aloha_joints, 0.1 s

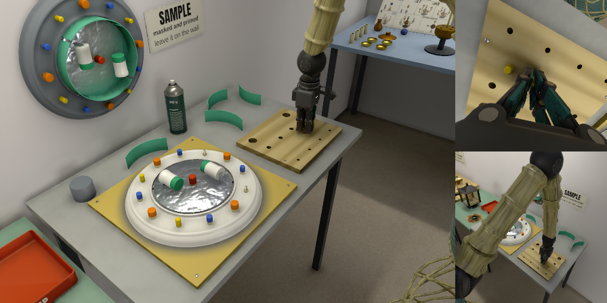R joints 148 29 -35 127 -10 -12 -8, 432 -564 27, -1 1 -100, 43 90 1, 7. Torso joints 629. Base. Camera 577 494 691, 9 -80 -59, -100 -9 -3
[2.587, 0.502, -0.605, 2.220, -0.178, -0.209, -0.142, 0.06, 0.629, 0.000, 0.000, 0.000]

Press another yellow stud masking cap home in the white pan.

[2.588, 0.502, -0.605, 2.221, -0.178, -0.209, -0.143, 0.00, 0.629, 0.000, 0.000, 0.000]
